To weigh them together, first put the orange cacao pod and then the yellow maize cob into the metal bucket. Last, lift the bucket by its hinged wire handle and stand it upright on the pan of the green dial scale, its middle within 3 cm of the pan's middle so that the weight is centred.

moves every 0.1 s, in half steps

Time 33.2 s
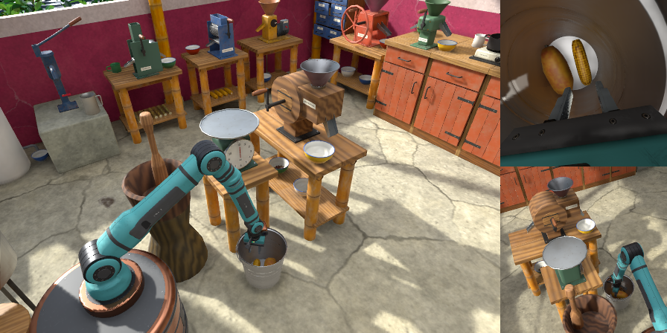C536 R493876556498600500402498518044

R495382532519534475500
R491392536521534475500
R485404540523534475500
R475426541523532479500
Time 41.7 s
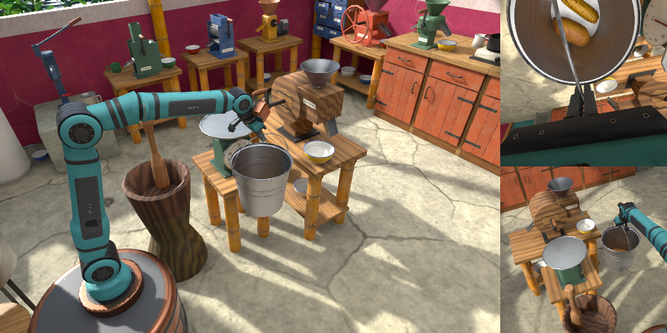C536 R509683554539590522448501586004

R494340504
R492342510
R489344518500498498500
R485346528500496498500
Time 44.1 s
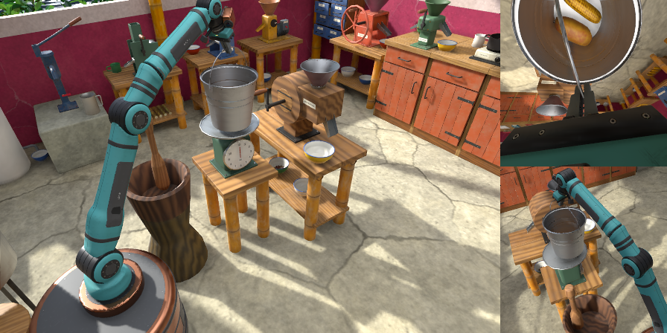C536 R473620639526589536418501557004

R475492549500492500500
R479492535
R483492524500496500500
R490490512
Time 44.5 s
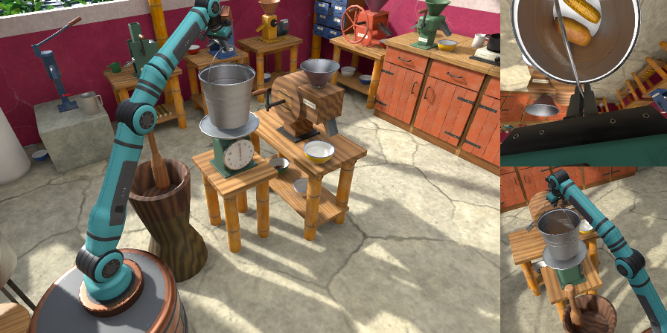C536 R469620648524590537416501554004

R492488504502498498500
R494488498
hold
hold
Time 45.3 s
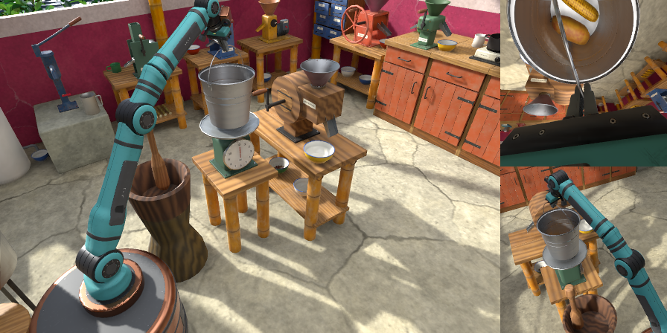C536 R469620649525589538415501553004

R494488494
hold
hold
hold
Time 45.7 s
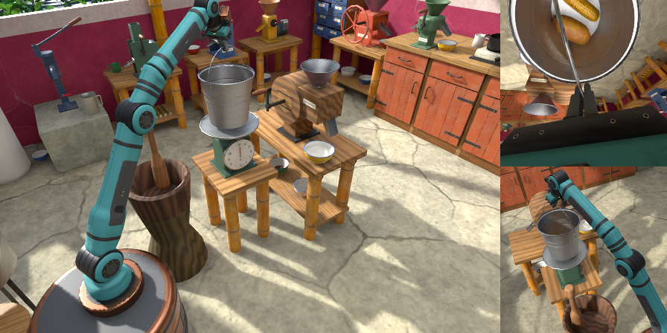C536 R469620649525589538415501553004

hold
R494504496
R494518496
R494524494
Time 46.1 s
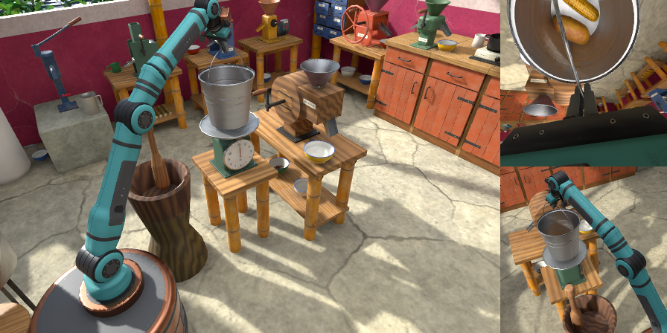C536 R469622649525589538415501553004

R494520496
R496514496
R496520498500500500540
R498514498500500500540
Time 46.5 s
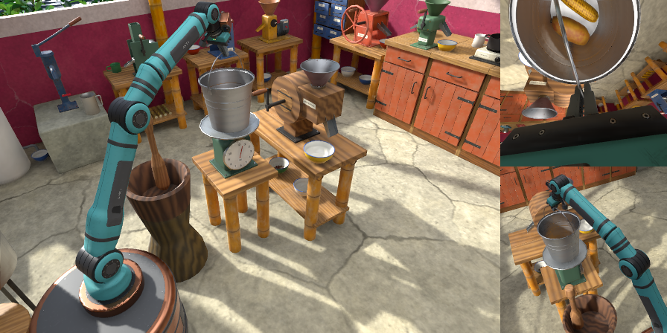C536 R468626649525589538415501553005

R498510498500500500540
R498506500498500500533
hold
R498500500
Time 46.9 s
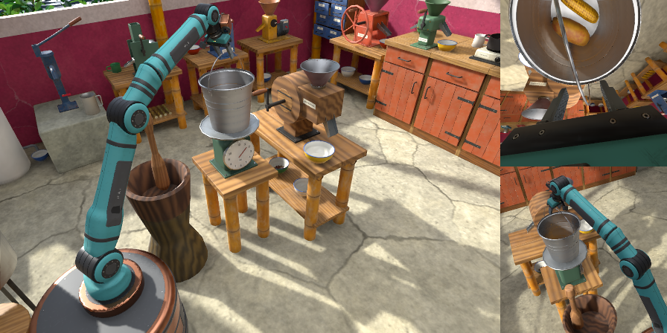C536 R468628649525589538415501553060

hold
hold
hold
R494480492
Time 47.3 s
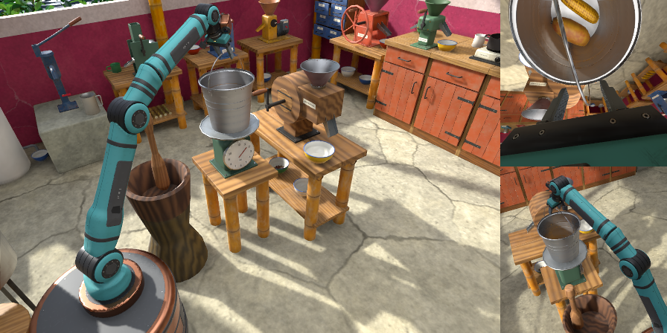C536 R468628649525589538415501553060

R488460486
R481432473
R473418463502500500530
R462420443
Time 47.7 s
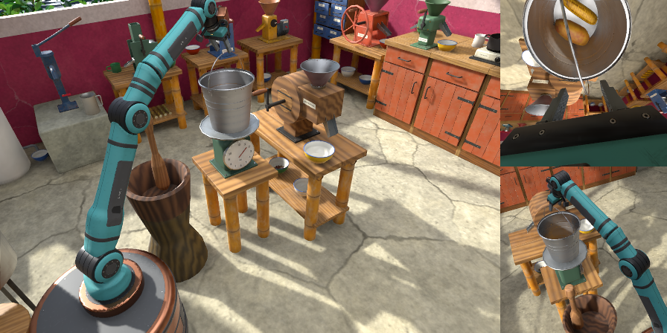C536 R466620646525589538415501553060

R448436424
R437454406
R431470400
R435480402
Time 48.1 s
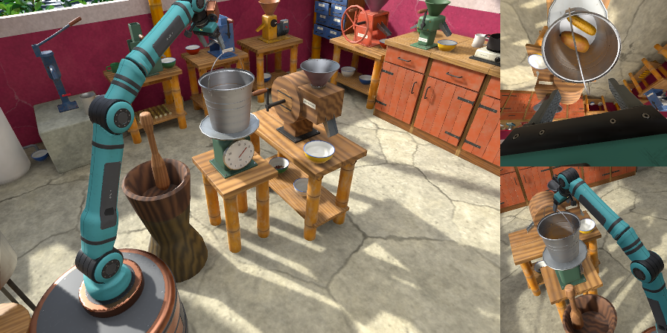C536 R456611630525589538415501553090

R441486412
R454488431
R465490451
R481494471
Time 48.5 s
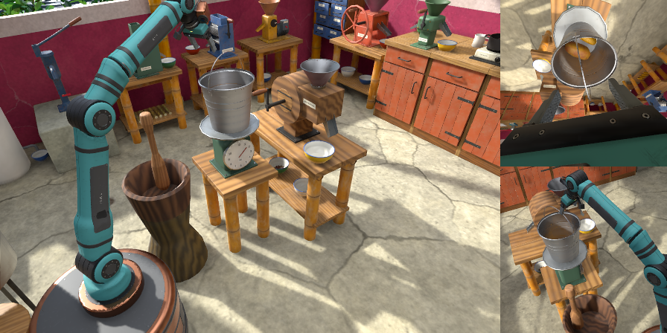C536 R449609620525589539415501553090

R490496486
hold
hold
hold
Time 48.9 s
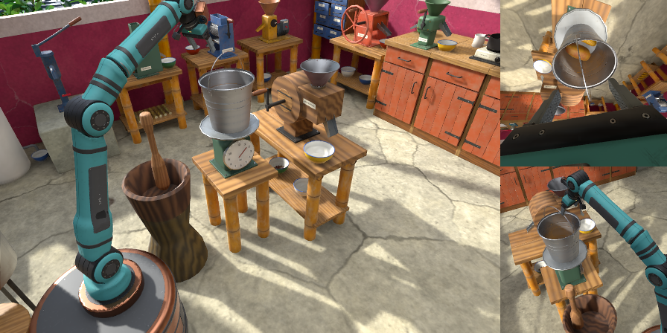C536 R448609618525589538415501553090

hold
hold
hold
hold
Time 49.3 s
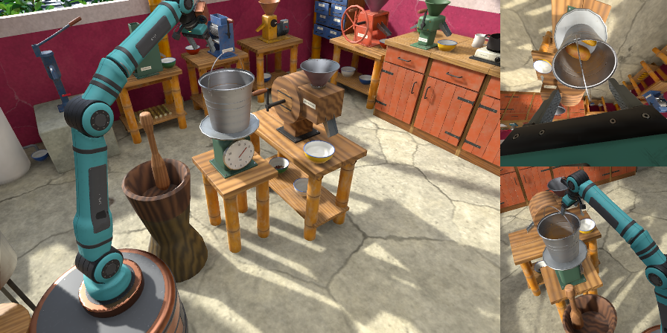C536 R448609618525589538415501553090

hold
hold
hold
hold
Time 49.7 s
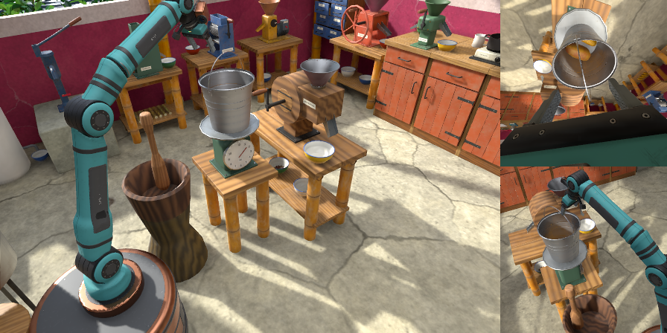C536 R448609618525589538415501553090

done
